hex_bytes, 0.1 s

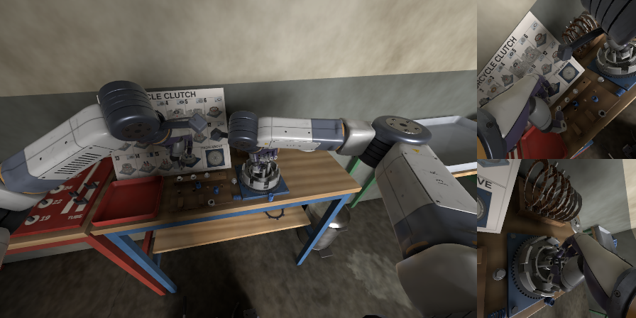R 80 400 420, 18 98 -10, 46 1 89, 10, tips 18 29 107, 18 63 108, 6 44 64, -10 42 58, -22 41 52. L -147 312 351, 1 100 0, -9 0 -100, 24, tips 16 -19 107, 16 -74 108, 6 -43 74, -10 -41 66, -22 -39 60. Base. Camera 1305, 0 65 76, 100 0 0

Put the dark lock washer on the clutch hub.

80780D80C7F37E6804FFF800800800800800800800800800800800800800800800800800800800800800BED800800800800800800800800800800800800800800800800800800
